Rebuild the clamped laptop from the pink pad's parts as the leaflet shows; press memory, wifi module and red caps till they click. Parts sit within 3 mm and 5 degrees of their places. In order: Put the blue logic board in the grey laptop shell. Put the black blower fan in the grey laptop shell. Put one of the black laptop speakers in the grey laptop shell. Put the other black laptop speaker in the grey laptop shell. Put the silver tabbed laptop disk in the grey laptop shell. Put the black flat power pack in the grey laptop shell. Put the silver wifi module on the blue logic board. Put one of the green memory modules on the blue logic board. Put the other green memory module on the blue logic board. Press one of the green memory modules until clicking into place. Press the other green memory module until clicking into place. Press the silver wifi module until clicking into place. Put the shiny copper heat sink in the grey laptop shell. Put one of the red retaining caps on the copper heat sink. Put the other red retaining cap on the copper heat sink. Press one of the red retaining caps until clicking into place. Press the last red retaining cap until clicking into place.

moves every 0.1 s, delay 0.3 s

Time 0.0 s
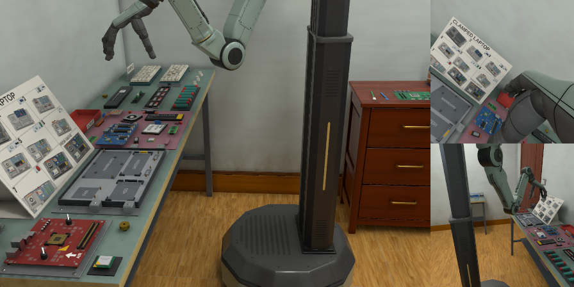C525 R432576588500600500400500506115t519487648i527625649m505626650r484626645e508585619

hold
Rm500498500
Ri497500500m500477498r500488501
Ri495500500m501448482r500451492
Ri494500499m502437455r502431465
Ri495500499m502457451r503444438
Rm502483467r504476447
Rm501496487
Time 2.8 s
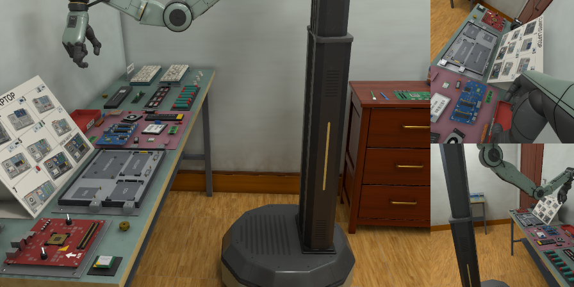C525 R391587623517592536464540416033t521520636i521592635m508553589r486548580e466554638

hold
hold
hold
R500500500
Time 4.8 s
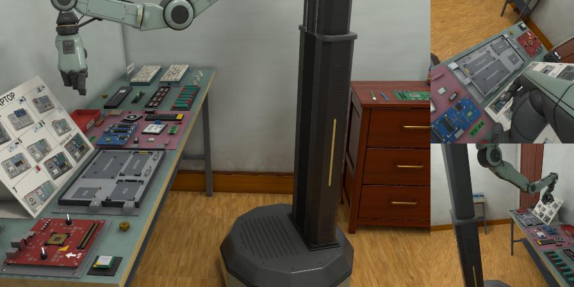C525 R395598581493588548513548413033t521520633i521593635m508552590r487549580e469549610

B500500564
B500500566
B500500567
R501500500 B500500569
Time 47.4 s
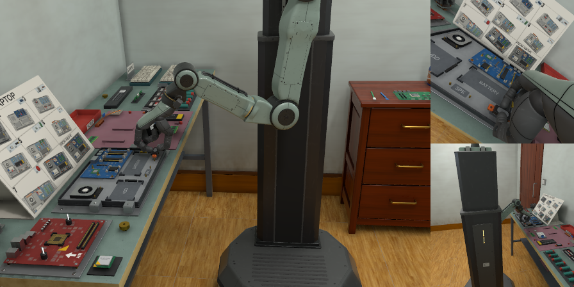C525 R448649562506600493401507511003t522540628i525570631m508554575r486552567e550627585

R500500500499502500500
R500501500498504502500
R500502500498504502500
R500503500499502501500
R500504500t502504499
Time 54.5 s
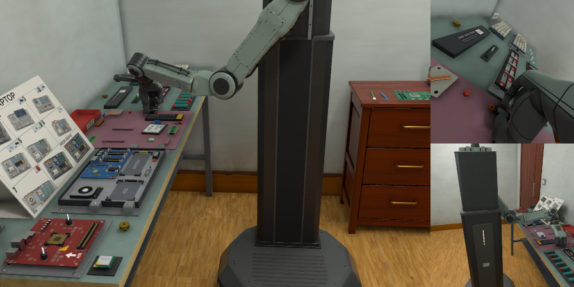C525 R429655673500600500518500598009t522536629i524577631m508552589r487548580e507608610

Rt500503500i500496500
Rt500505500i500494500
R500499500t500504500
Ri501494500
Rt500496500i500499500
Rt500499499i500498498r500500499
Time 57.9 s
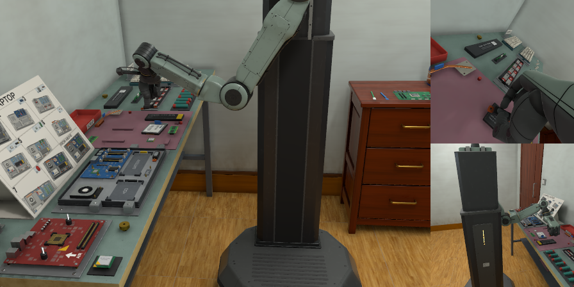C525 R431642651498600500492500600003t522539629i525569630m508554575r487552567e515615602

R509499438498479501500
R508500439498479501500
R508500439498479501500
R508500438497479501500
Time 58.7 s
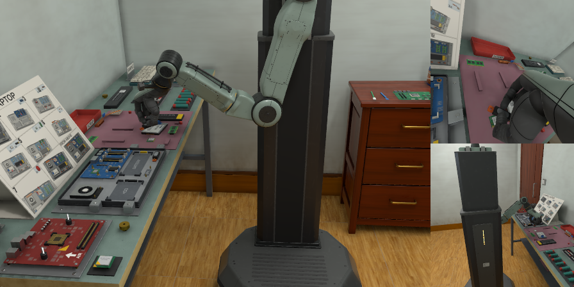C525 R437640600496600495438501578003t522539629i525569630m508554575r487552567e537625586

R508504438497479500500
R508504440497479500500
R507506442497480500500
R506507447497482500500
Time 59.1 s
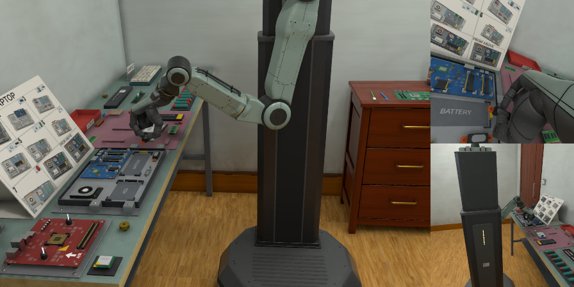C525 R441641569496600492414501552003t522539629i525569630m508554575r487552567e543626583

R505508454497485500500
R504510466498489500500
R502512479498493500500
R501511489498496500500
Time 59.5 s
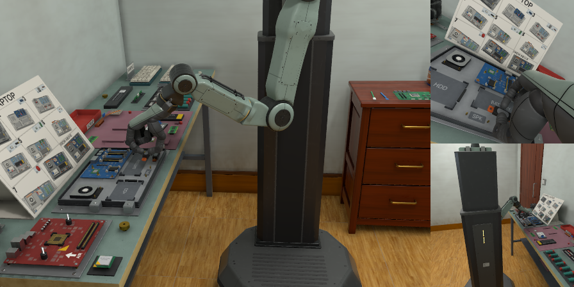C525 R444644545499599489403502526003t522539629i525569630m508554575r487552567e545626580

R500505496499498500500
hold
hold
R499501500499502498500
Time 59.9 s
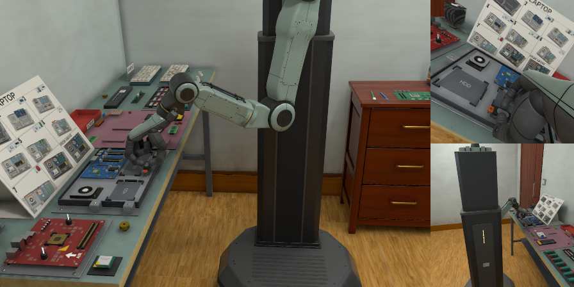C525 R445648537500599487401502516003t522539629i525569630m508554575r487552567e545626579

R499502501498503496500t502505498
R500504501498502497500
R500505500499501499500
R500505500
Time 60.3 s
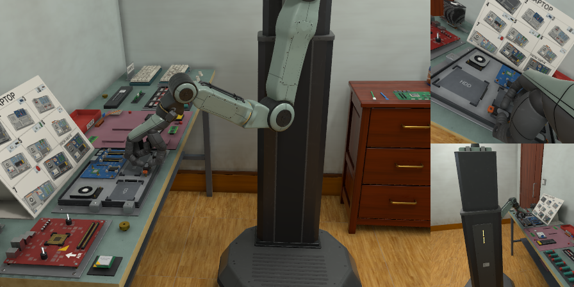C525 R444648536501599487402504517003t522539629i525569630m508554575r487552567e545626579

R500505499
R501507499
R500506499
hold
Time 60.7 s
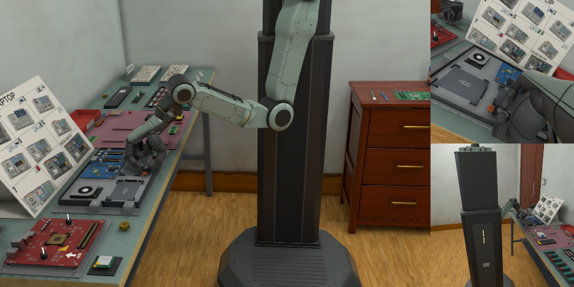C525 R444650537503599485402506519003t523539629i525569630m508554575r487552567e544626579

hold
R500501499
R500498499
R500494499
R500492500
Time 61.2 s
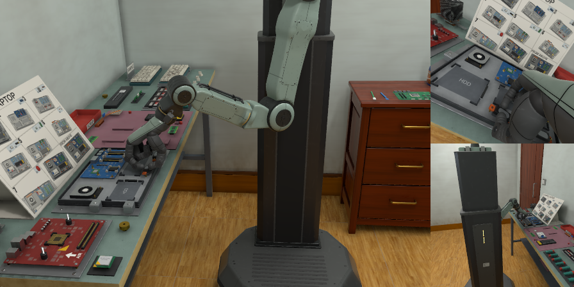C525 R444651537503599484402506519004t523539628i525569630m508554575r487552567e545626579

hold
R500498500
hold
hold
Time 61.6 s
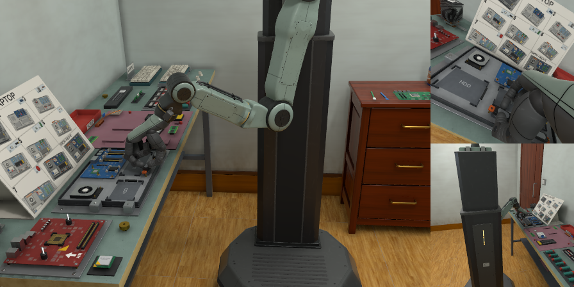C525 R444649537504599485402506519003t523539629i525569630m508554575r487552567e544626578

R500500500501498498500
R500500499502497496500
R500500499503497496500
R500500499502497497500
hold
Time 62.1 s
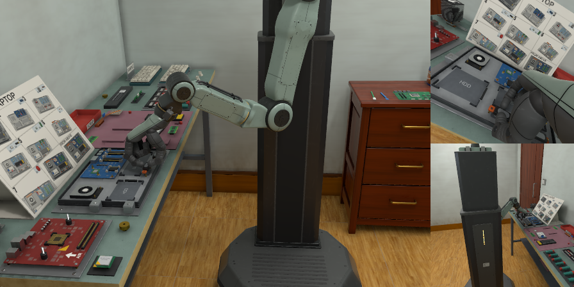C525 R444649536504599485402507519003t523539629i525569630m508554575r487552567e543625578

hold
R501501500500500501500
R501502500500500502500t500504499
R501503500
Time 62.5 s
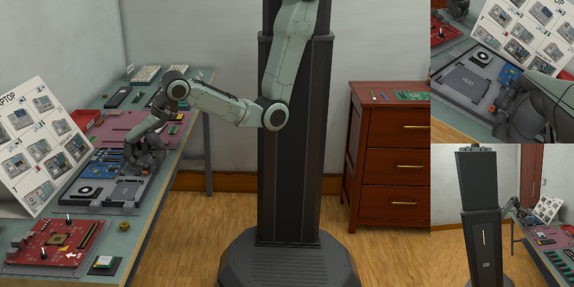C525 R444649536510599488402511514003t523539629i525569630m508554575r487552567e540625577

R500504500
R500505500
R500505500
R500505500
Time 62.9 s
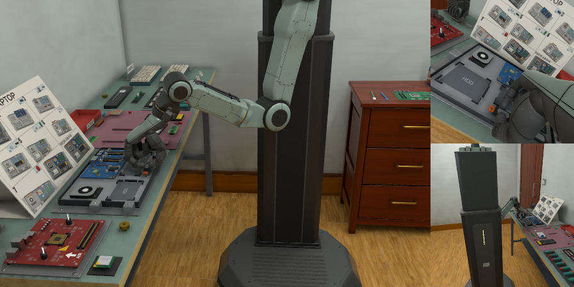C525 R445649536508599488402510514003t523539629i525568630m508554575r487552567e542625577

R500504500
hold
hold
Rt500502499i500498499
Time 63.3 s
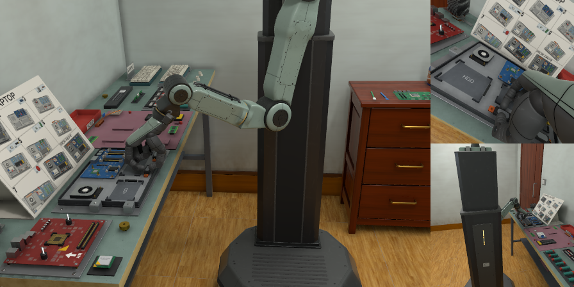C525 R445652536508599488402510514003t523538629i525568630m508554575r487552567e542625578

R500500500t500500501i500499500
Rt500499500i500501500
R500499500
R500491501t500498500i500502500
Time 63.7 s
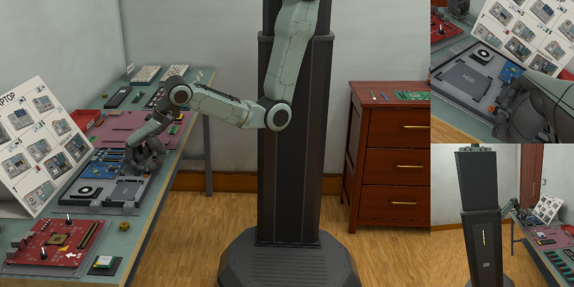C525 R445652536508599488402510514003t523538629i525568630m508554575r487552567e542625578

R500483503500502500500t500497500i499506500m500499505r500498504
R500480514500507501500i499506500m500498508r500497507
R500481527501514501500t499500499m500498509r500497508
R500483540502521500500m499500507r500499507
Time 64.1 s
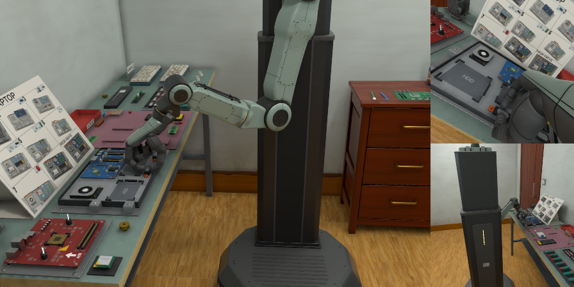C525 R445650536508599488402510514005t523537629i525569630m508554575r487552567e542625578

R499487550502526500500i500501500m499501505r500500505
R499490556503529500500m500500503r500500503
R499493559503530500500m500500502
R499494560504531500500
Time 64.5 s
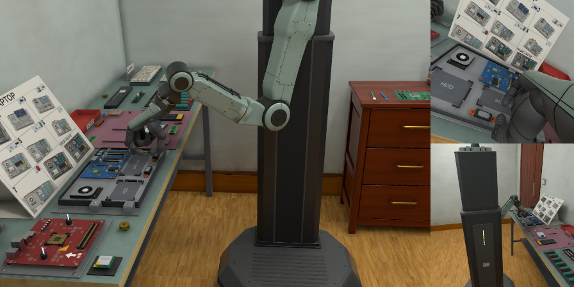C525 R445642547505599488406509534008t522536629i524575630m508552586r487549576e541625578

R499496560504532500500
R499498560504532499500m500500501
R499499556504529499500
R499500535503519499500
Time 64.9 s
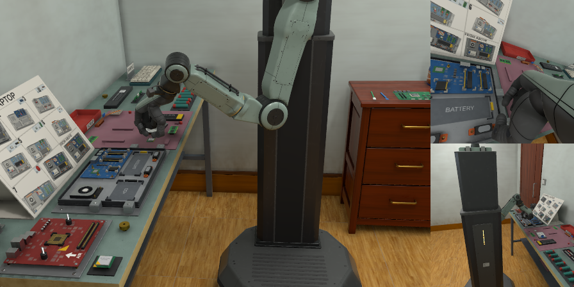C525 R445639573499599490430507571009t522536628i524576630m508552589r487549579e540625581

R500500512
hold
hold
hold
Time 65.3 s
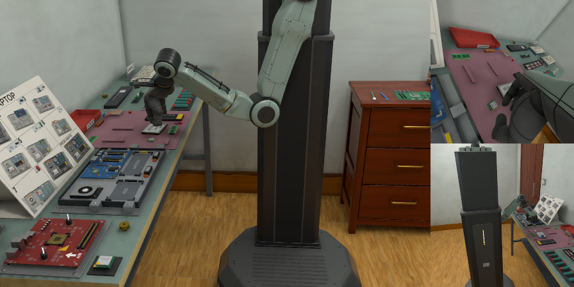C525 R445638594497600494462504592009t522536628i524576630m508552589r487549579e535624583

R499501500
Re503495501
Re505491501
Re507489502
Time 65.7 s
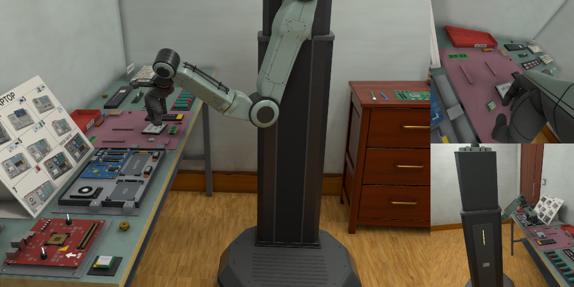C525 R445638595497600495464504593009t522536628i524576630m508552589r487549579e534624583

Re508488502
Re509485502
Re509483502
Re509482502
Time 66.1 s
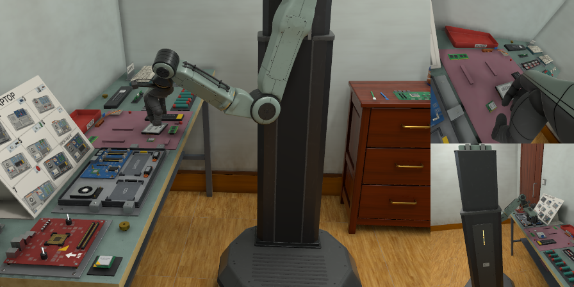C525 R444638595497600495464503593009t522536628i524576630m508552589r487549579e536620583

Re509482502
Re508483502
Re507484501
Re505486501
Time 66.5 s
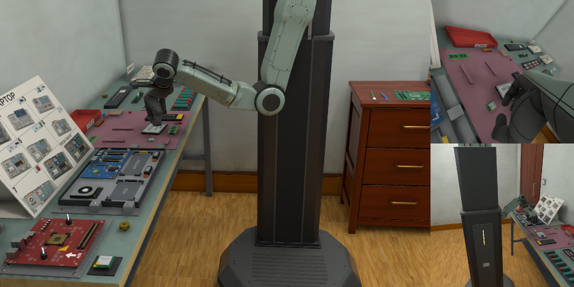C525 R444638595498600495464504593009t522536628i524576630m508552589r487549579e539613584

Re504489501
R501499500e503492501
Re502494501
hold
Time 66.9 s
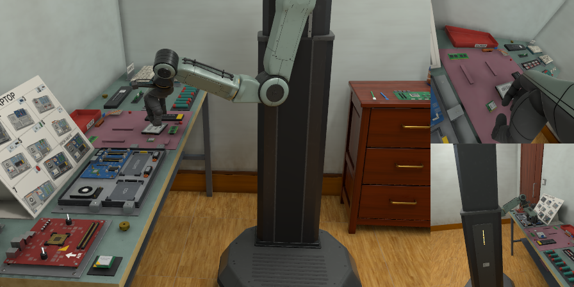C525 R444638595498600495464504593009t522536628i524576630m508552589r487549579e542606584

hold
R500499502500501500500
R500494510500505500500i500499500
R500490520500510500500t500503499i500497499m500500498r500500499
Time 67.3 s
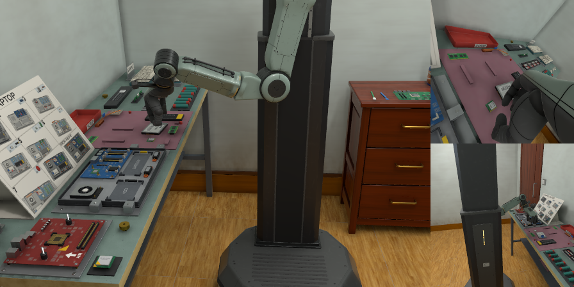C525 R445638595497600495464504593009t522536628i524576630m508552589r487549579e543603584

R499491532501517499500t500500501i500499500m500501500r500500501
R499495542502522498500t500502499i500498499m500500499r500500499
R498500550502526498500t500500501i500500501m500500501r500500501
R498505554502528498500t501500500i500499500
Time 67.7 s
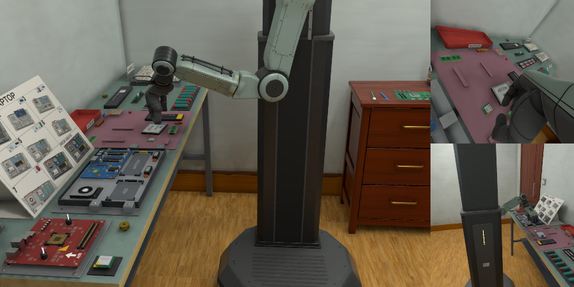C525 R445636599497600495472504596007t522537628i524575630m508552589r487549579e541603585

R499510551502526498500t500500501i500501501
R500514543501523499500
R500518529501516499500
R500519517501509499500
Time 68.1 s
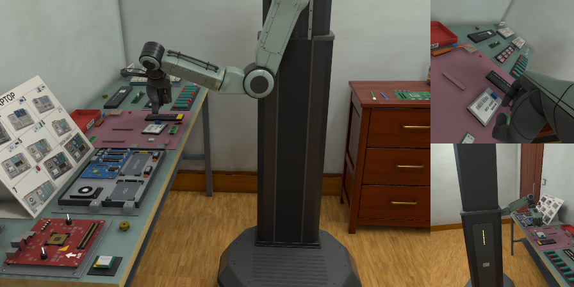C525 R444635617498600498504502600006t522538628i524574631m508552589r487548579e530600589

R500512507501504500500
hold
R500500500
hold
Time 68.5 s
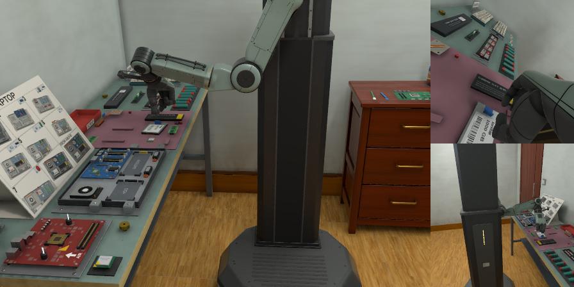C525 R444642634500600499533501594006t522538629i524575631m508552589r487549580e523597593

R499501500
R496506501
R492511502
R492513502501500500500
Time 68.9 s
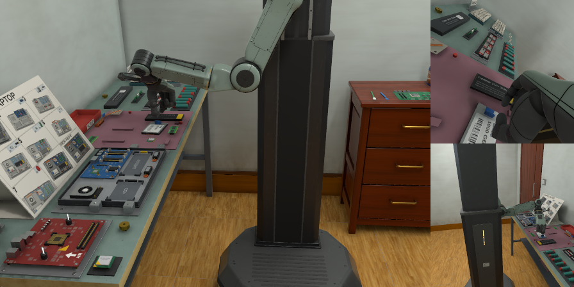C525 R445644635500600499535501594006t522538629i524575631m508552589r487549580e523597593

R494513502
R498512501
R500510500
R501507500
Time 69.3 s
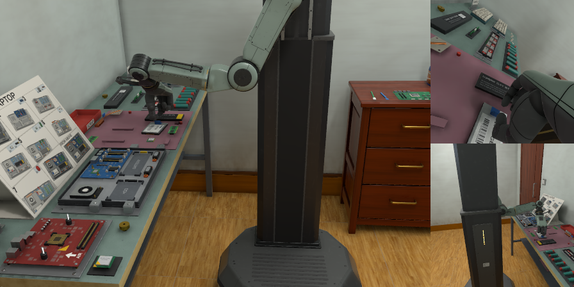C525 R442648635500600500535500594006t522538629i524575631m508552589r487549580e520596594

R500506500
hold
hold
hold
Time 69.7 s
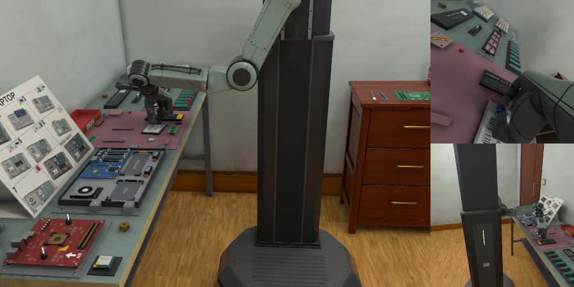C525 R441653636500600500535500594006t522538629i524575631m508552589r487549580e520596594

R501500500
hold
hold
Rt500503500i500496500
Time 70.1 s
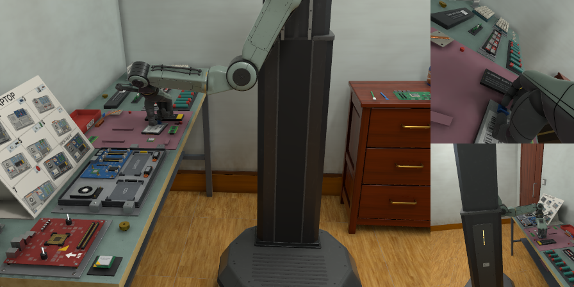C525 R441654636500600500535500594006t522538629i524575631m508552589r487549580e520596594

Rt500505500i500494500
hold
Rt500503500i501494500
Rt500503500i501494500
Rt500499499i501494499
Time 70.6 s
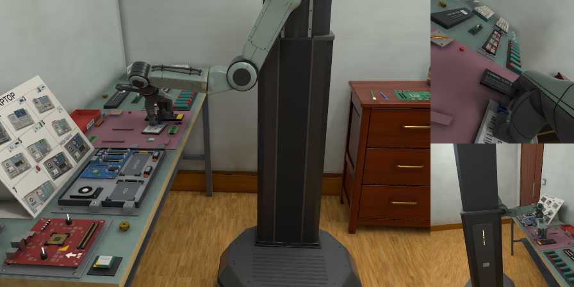C525 R441654636500600500535500594002t522541629i524572631m508552589r487549580e520596594

Rt500501498i500498498
Rt501506496i501494495m500500498r500500497
Rt502513493i502489492m500500496r500500496
Rt502516492i503486491
